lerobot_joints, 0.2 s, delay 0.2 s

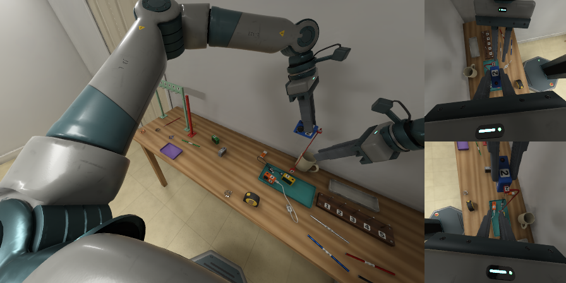R joints 66 49 -46 124 -95 89 5, 564 -174 342, 27 43 -86, 88 -48 3, 21. L joints 114 15 -105 86 -48 60 -42, 600 -106 417, -9 -49 -87, -97 23 -3, 25. Torso joints 789. Base. Head 25 45. Camera 130 33 716, 64 30 -71, 42 -91 0
{"right_j1.pos": 66.1, "right_j2.pos": 48.7, "right_j3.pos": -46.4, "right_j4.pos": 123.6, "right_j5.pos": -95.3, "right_j6.pos": 89.4, "right_j7.pos": 5.4, "right_grip.pos": 16, "left_j1.pos": 113.8, "left_j2.pos": 15.0, "left_j3.pos": -104.6, "left_j4.pos": 86.5, "left_j5.pos": -48.2, "left_j6.pos": 59.5, "left_j7.pos": -42.3, "left_grip.pos": 20, "t1.pos": 788.6, "forward.pos": 0.0, "left.pos": 0.0, "turn_left.pos": 0.0, "pan.pos": 24.9, "tilt.pos": 45.1}

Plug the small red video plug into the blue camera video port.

{"right_j1.pos": 52.0, "right_j2.pos": 59.1, "right_j3.pos": -43.4, "right_j4.pos": 124.1, "right_j5.pos": -98.7, "right_j6.pos": 80.6, "right_j7.pos": -1.0, "right_grip.pos": 16, "left_j1.pos": 110.2, "left_j2.pos": 3.0, "left_j3.pos": -107.1, "left_j4.pos": 79.5, "left_j5.pos": -51.0, "left_j6.pos": 52.3, "left_j7.pos": -34.4, "left_grip.pos": 0, "t1.pos": 789.0, "forward.pos": 0.0, "left.pos": 0.0, "turn_left.pos": 0.0, "pan.pos": 24.9, "tilt.pos": 45.1}
